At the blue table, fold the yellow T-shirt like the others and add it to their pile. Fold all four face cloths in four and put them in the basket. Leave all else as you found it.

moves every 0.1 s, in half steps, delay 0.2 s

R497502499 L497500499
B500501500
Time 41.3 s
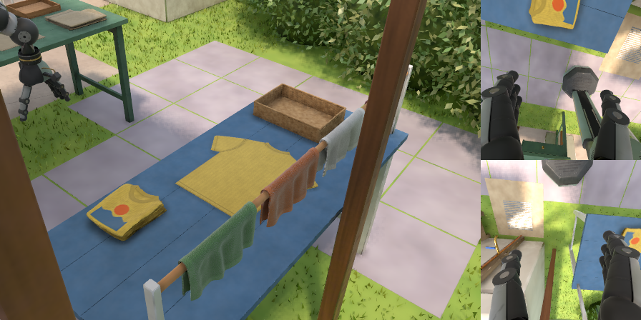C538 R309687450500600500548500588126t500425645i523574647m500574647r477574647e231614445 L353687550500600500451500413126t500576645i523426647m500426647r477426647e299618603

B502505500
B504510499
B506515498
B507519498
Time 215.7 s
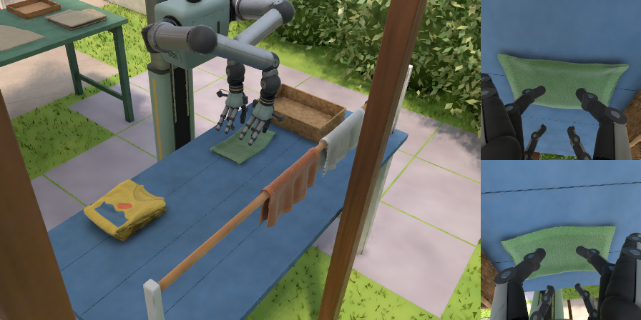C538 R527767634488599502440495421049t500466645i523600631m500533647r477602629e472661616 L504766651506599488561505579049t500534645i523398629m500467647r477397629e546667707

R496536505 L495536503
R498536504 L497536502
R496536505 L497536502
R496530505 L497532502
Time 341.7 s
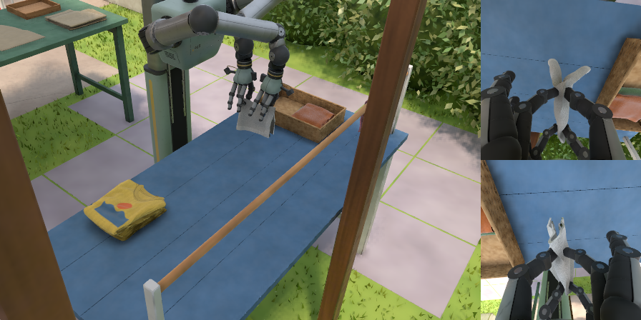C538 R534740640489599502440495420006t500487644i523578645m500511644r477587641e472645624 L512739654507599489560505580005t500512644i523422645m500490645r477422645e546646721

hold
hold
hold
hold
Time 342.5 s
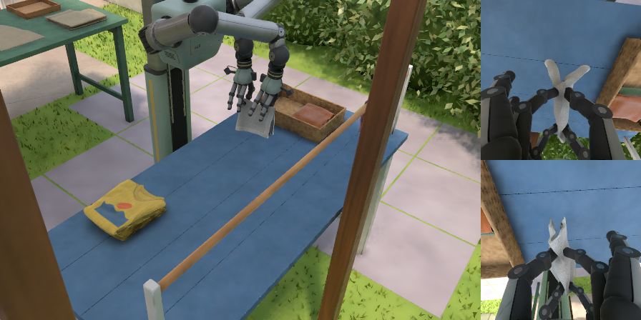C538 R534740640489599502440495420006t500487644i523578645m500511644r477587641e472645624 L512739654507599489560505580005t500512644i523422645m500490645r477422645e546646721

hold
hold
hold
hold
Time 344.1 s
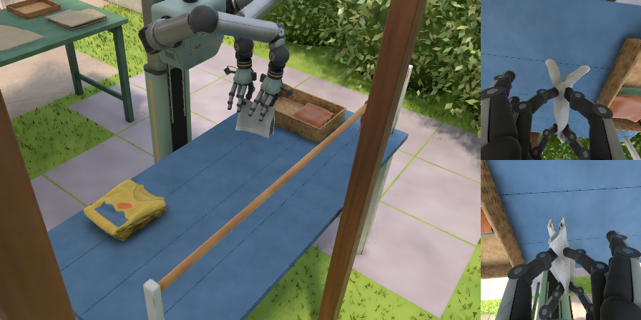C538 R534740640489599502440495420006t500487644i523578645m500511644r477587641e472645624 L512739654507599489560505580005t500512644i523422645m500490645r477422645e546646721

hold
B498503500
B492512500
B484526500
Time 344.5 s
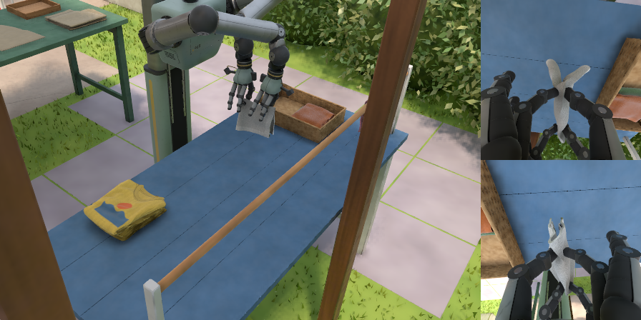C538 R534740640489599502440495420006t500487644i523578645m500511644r477587641e472645625 L512739654507599489560505580005t500512644i523422645m500490645r477422645e546646721

R500498510 B477538500
B474543500
B474542500
B479533500
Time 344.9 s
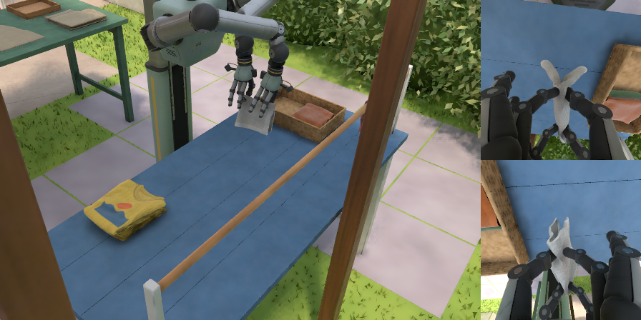C538 R535740654489599502440495420006t500487644i523578645m500511644r477587641e474645641 L513739669507599489560505580005t500512644i523422645m500490645r477422645e547646738

B487520500
hold
hold
hold
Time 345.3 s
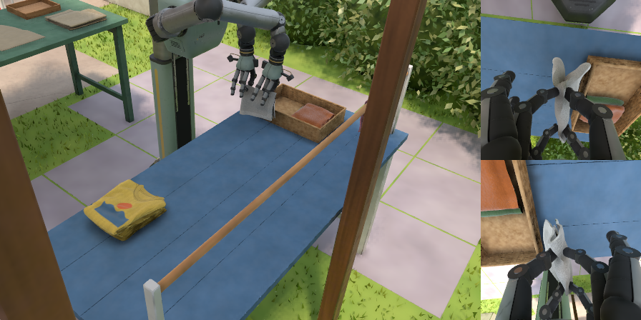C538 R537740670488599502440494420006t500487644i523578645m500511644r477587641e475645654 L514739684507599488560505579005t500512644i523422645m500490645r477422645e548646750

hold
hold
hold
hold
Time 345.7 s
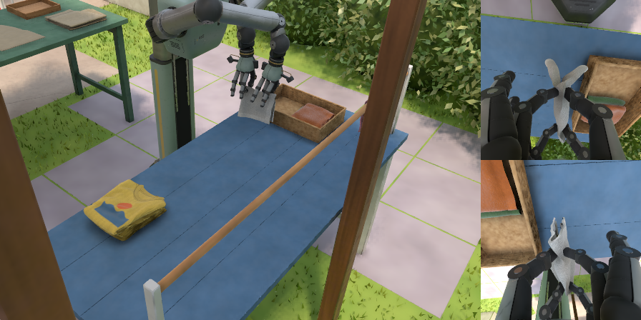C538 R536740668489599502440495420006t500487644i523578645m500511644r477587641e475645653 L514739682507599489560505580005t500512644i523422645m500490645r477422645e548646749

hold
R498500501 L498500501
R498498501500502500500 L499498503500502500500
R498494501500504500500 L501496504500504500500
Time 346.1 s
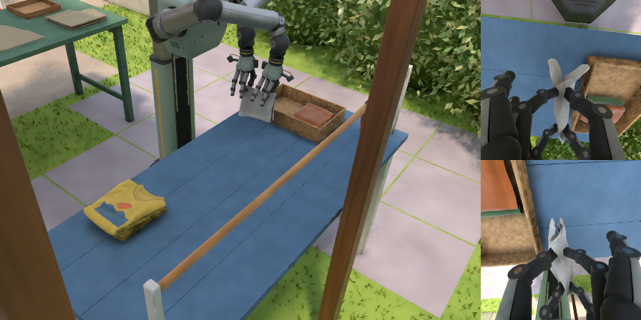C538 R536740668489599502440495420006t500487644i523578645m500511644r477587641e475645653 L514739683507599489560505580005t500512644i523422645m500490645r477422645e548646749

R497492499501506502500e500490507 L501494504501506502500
R496490501501508502500e498484511 L500490507501508502500
R497488502501510502500e497486509 L501488509501510502500
R495486503501512502500e499492506 L502486511502512503500
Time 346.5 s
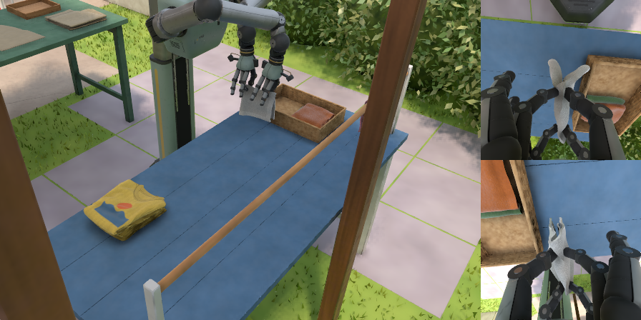C538 R536739668488599503438495422006t500487644i523578645m500511644r477587641e474643654 L515738683506599489563505577005t500512644i523422645m500490645r477422645e549645751

R495486503502514503500e501494504 L503484512502512503500
R496484505502516503500e502492506 L504482517502514503500
R496482508502516503500e500488510 L505482521502518503500
R494482512502518506500e499484513 L505482525502520506500
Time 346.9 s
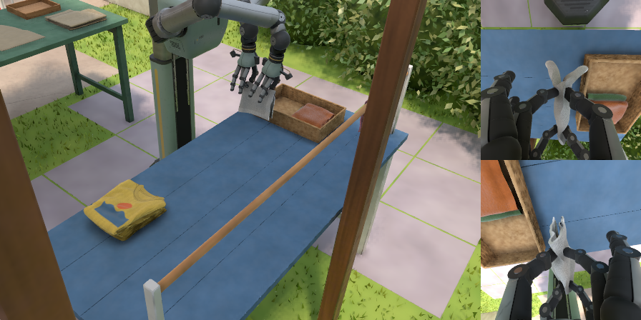C538 R535736668486599506431495428006t500487644i523578645m500511644r477587641e474641655 L515734685503599490570505572004t500512644i523422645m500490645r477422645e551643754

R493482515502520506500e502490511 L508484529502520506500
R494482519502522506500e501496504 L510484532502522506500m500515493
R491484523502524506500t500510496e499498503 L509484535502524506500
R493484525502524506500e500492507 L510484539503524508500
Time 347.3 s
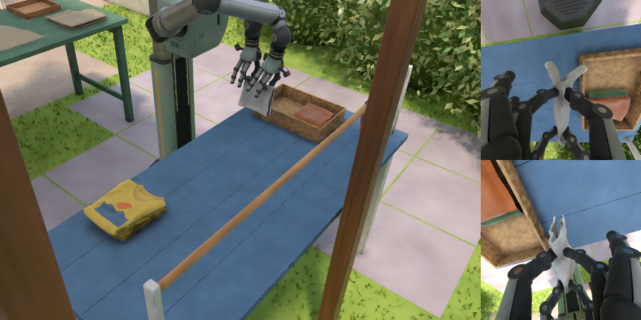C538 R534731671484598509421493439006t500487644i523578645m500511644r477587641e473639657 L517730691498600491579507560004t500512644i523422645m500490645r477422645e555641761

R490486528503524508500e501488512 L511484541503524508500
R492488530502524506500e501492509 L511488541502524506500
R493490532502524506500e501498504 L511490544502524506500
R491490533502524506500e501496504 L511492544502522506500
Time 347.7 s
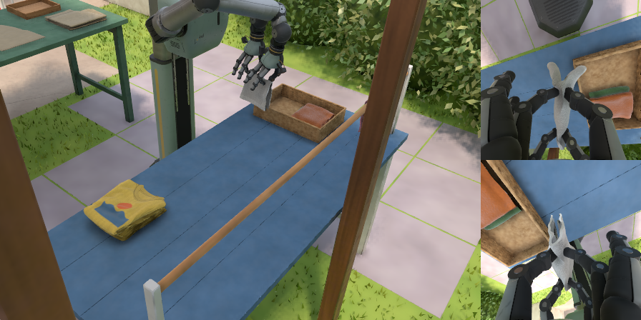C538 R533728676481597514412489454006t500487644i523578645m500511644r477587641e473637658 L520727699491599494589511545004t500512644i523422645m500490645r477422645e559640770

R491492533500522507500e500492507 L511492541503522508500
R489494534501522509500e503496505 L511494541503524508500
R489496534501524509500 L511496541500524507500
R491498533500524507500 L511498541500522507500
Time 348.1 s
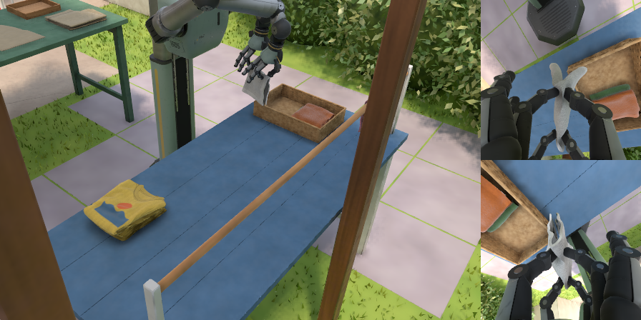C538 R531726683479596518406485470006t500487644i523578645m500511644r477587641e473635659 L522725708485599497595515529004t500512644i523422645m500490645r477422645e562639779

R491500536500524507500e502504499 L511498541501522509500
R489500537500524507500e501498504 L511500541501524509500
R489500537498522508500e501500502 L511502541498524508500
R489502537498522508500 L511502541498524508500
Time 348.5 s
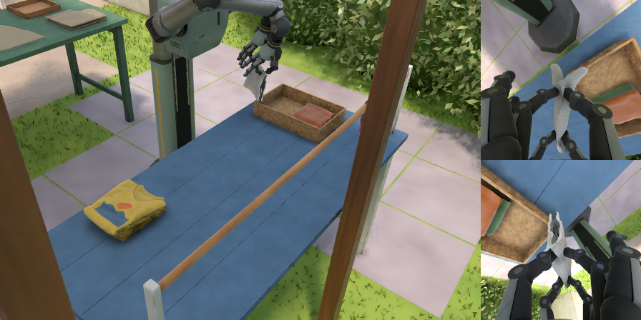C538 R530725691477595523403479487006t500487644i523578645m500511644r477587641e473636659 L525724717479598500597521512004t500512644i523422645m500490645r477422645e566640788

R489504537500524510500 L512502538498524508500
R491504536501524509500 L512504535500522507500
R489506537498522508500 L512506538501522509500
R487508538498522508500 L510508536500522510500t500489496
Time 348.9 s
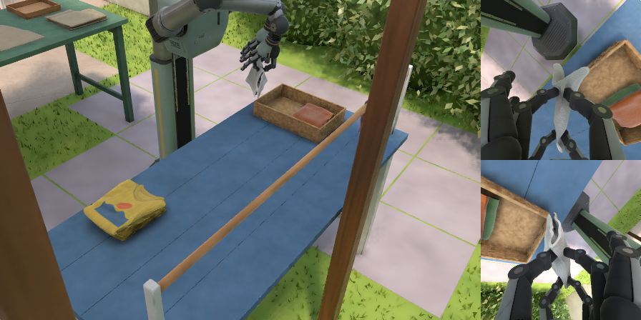C538 R528725699474593526404472504006t500487644i523578645m500511644r477587641e475639657 L528724725473596504596527494004t500512644i523422645m500490645r477422645e568642795

R488510540498522508500 L510510536497522509500
R489512537498522508500 L512512535497522509500
R489514537498522508500 L510512532498522508500
R488514535498524511500 L509514530498524508500m500516493e501502516
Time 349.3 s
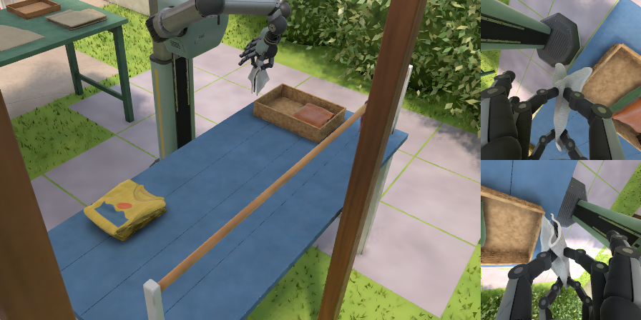C538 R526727707473592529408467521006t500487644i523578645m500510644r477587641e477643656 L531726733467594507592534478003t500511644i523422645m500490645r477422645e569644802

R488516532498522511500 L509516528497524509500e500502514
R488516532497522509500 L510518525498522511500
R490516528497520509500 L508518522498520508500t500489495
R490518524498518508500 L507518517497518507500
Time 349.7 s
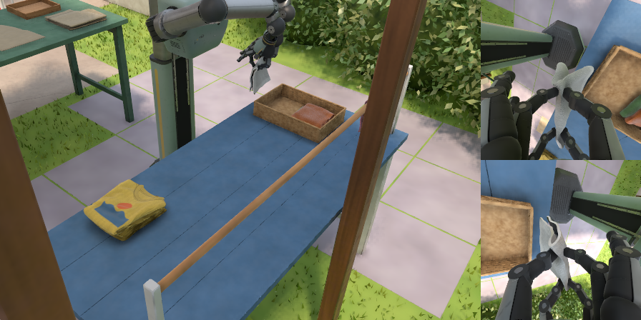C538 R524730715471590533416460536006t500487643i523578645m500511644r477587641e479649655 L533729740462592512584539462003t500511644i523422645m500490645r477422645e570645805

R489518520497516507500 L505518514497516507500
R490518517497516507500 L505516511498514508500
R491516516497514507500 L504516509497512507500
R494514512499510506500 L502514506498512504500
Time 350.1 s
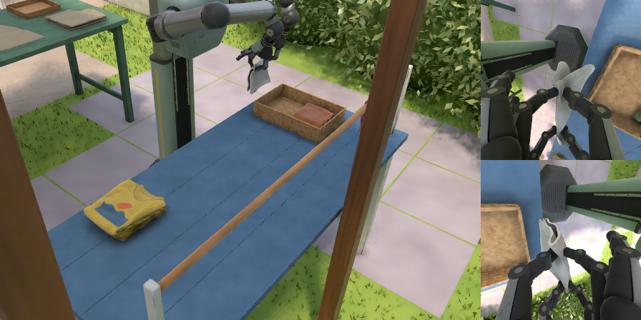C538 R522733720470589534424456548005t500487643i523578645m500511644r477587641e481653654 L535732743458590516575544451003t500511644i523422645m500490645r477422645e571647805

R492512510498510504500 L502514506498510504500
R493512507499508503500 L501512504498508504500
R496510505499506503500 L499508503499506503500
R498506504 L500504500
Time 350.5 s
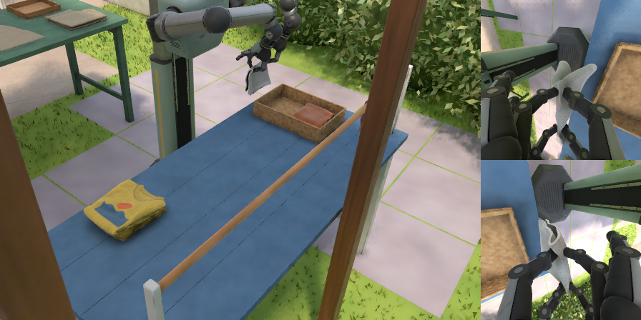C538 R521736723470588536430454555005t500487643i523578645m500511644r477587641e482657653 L536735744456588518569546444003t500511644i523422645m500490645r477422645e571649804

R497504502 L500504500498502501500
R496502501500502500500 L498502501498502501500
hold
hold
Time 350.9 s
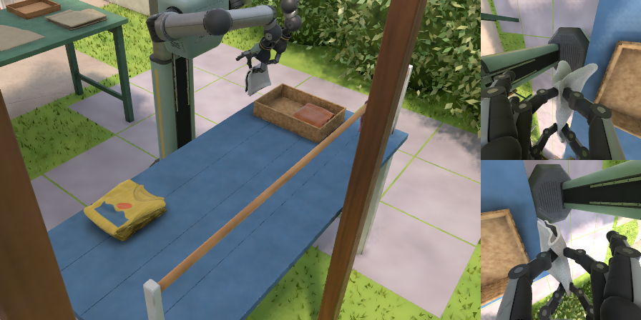C538 R521737723469588536432453557005t500487643i523578645m500511644r477587641e483657653 L536736744455587518567547442003t500511644i523422645m500490645r477422645e572649804

hold
hold
hold
R497502499
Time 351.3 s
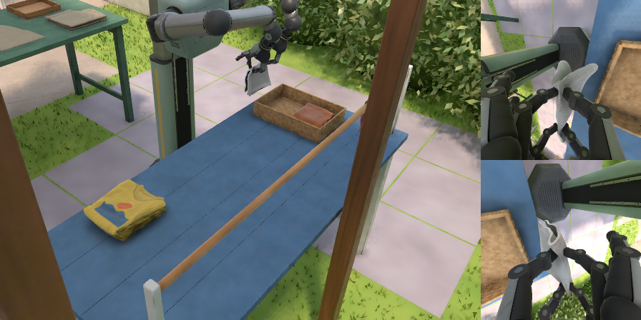C538 R521737723470588537432453557005t500487643i523578645m500511644r477587641e483657653 L536736744455587518567547442003t500511644i523422645m500490645r477422645e572649804

hold
hold
hold
hold
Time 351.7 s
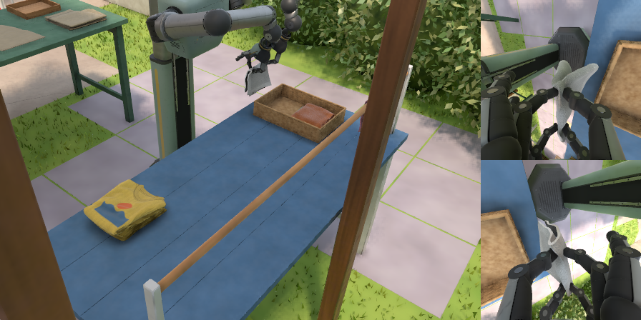C538 R521737723470588537432453557005t500487643i523578645m500511644r477587641e483658653 L536736744455587518567546442003t500511644i523422645m500490645r477422645e572649804

hold
hold
R497502499 L498504501
R497504499
R497508499 L498508501
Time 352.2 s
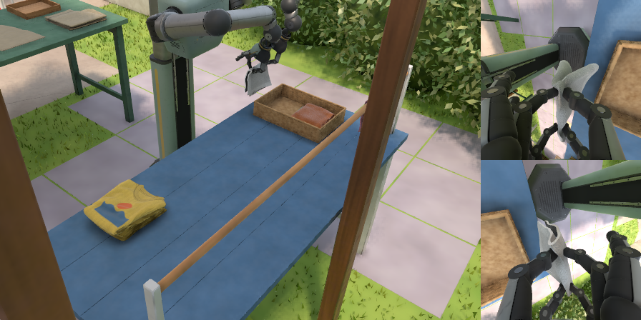C538 R521737723470588537432453557005t500487643i523578645m500511644r477587641e483658653 L536736744455587518567546442003t500511644i523422645m500490645r477422645e572649804

R500510500499500498500 L500510500499500498500
R502514499 L502514499
R502518499498500497500 L502518499499500498500
R503520498 L503522498498500497500
